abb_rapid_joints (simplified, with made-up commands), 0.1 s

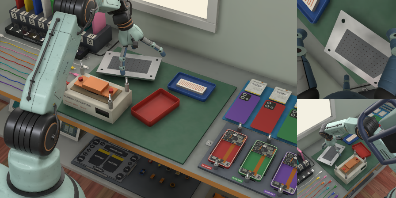R joints -12 40 74 -25 57 -82, 599 53 75, 11 -30 -95, -29 90 -32, 142, tips 0 -96 138, 83 48 138, -83 48 137. Torso joints 236. Base. Camera -679 -787 1222, 63 40 -66, 52 -85 -2
MoveAbsJ [-12.4,40.4,73.7,-25.0,56.6,-82.0], v10, fine, tool0;
g_MoveTo 142.1;
Set_thumb [0.0,-95.6,138.1];
Set_index [83.5,47.8,137.6];
Set_middle [-83.2,48.2,137.4];
Set_torso [235.7];
Set_base [0.0,0.0,0.0];

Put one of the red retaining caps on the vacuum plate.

MoveAbsJ [-12.4,39.8,73.3,-24.7,57.6,-82.4], v80, fine, tool0;
Set_thumb [0.0,-96.4,137.6];
Set_index [83.3,47.9,137.7];
Set_middle [-82.9,48.2,137.6];
Set_base [0.0,-0.1,0.0];
